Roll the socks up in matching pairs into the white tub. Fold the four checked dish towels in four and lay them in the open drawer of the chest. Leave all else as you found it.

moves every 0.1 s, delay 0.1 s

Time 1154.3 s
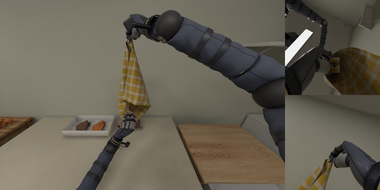C525 R487490371455550574474413542000t513552620i520556625m504558626r487551622l473553610e583524299 L484586360515433573433547557000t516451620i527446624m505443625r487448622l472446609e432636265 E500525

R503503501 L499496495491511493500t504474484i492517492
R502503501 L499496496491511493500i492516493
R502504501500501500500 L498496496490511493500
R503504501 L496497496490511493500t505478486m500512495r500501500l500501500
R504503500500501500500 L494496496490512492500
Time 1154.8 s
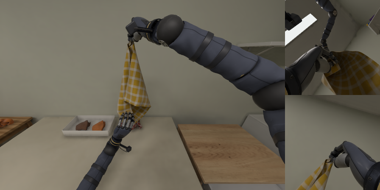C525 R489492372455550574475413543000t513552620i520556625m504558626r487551622l473553610e584525300 L483585359522443579450563559000t515446618i528450623m505441625r487448622l472446609e430637263 E500525

R505503500500502500500 L493497496489512492500
R505504501 L492497496489512492500t505479487
R505504501500502500500 L490497496489512492500
R505505501 L489497498489512492500
R505505501500501499500 L487497498489512491500
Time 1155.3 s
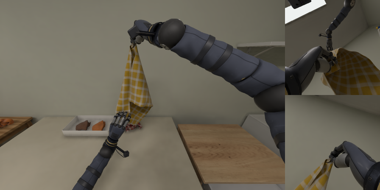C525 R491494372457550576476413543000t513552620i520556625m504558626r487551622l473553610e586526300 L479584357533456584474581553000t515445618i527451623m504441626r487449622l472447609e425637260 E500525

R506505501500502499500 L486497498489512491500
R507505500 L485497498489513492500
R507506500500501500500 L484496498489513492500
R507507501500501500500 L483497499489512491500
R507509502500502500500 L482497500489512491500
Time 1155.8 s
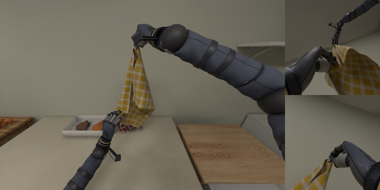C525 R495497373460550577477413544000t513552620i520556625m504558626r487551622l473553610e589528300 L472583356547467582499593537000t515445618i527451623m504440626r487449622l472447609e417635257 E500525

R508510502500502500500e507503498 L482496500489512493500m500514494
R508511501500503500500 L480495501489511496500
R509513501499505499500 L478494502488510500500
R511521502498506499500 L472492505488508506500
R512529502498507499500 L466490509489508509500l500501500
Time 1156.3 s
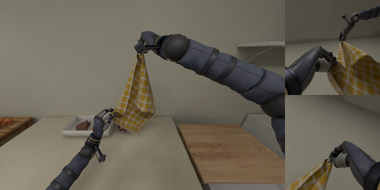C525 R500505374466551579480414547000t513552620i521556625m504558626r487551622l473553610e593532299 L459580357563484576509599513000t514443617i526452623m502440626r487449622l472447609e399626255 E500525

R514536503497508499500 L463490513490508510500
R514539503497508499500e509515501 L462491515490507510500
R514540503498508499500e509516501 L463491515490507510500
R512539502498507499500e506516502 L466492514490507510500
R509537502498507499500e505515502 L470494512491505509500
